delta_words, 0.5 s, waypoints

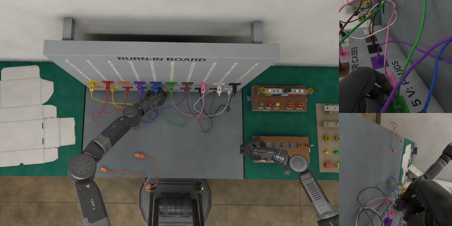R 355 1112 21, -33 59 74, -91 0 -41, 16, tips 17 25 106, 17 69 108, 7 44 74, -10 40 66, -21 39 60. L -52 1196 267, 0 59 81, -100 -4 3, 4, tips 19 -33 107, 19 -59 109, 6 -45 63, -10 -43 56, -22 -42 51. Base. Camera 1275, 1 99 13, 100 -1 0

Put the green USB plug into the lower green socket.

R away 1 open 1m500500500r500500500l501500501 L down 1 away 2 tipaway 1 ccw 1 tipleft 4 close 4t501482490i503520487m500500500r500501500l500500500 B500500500
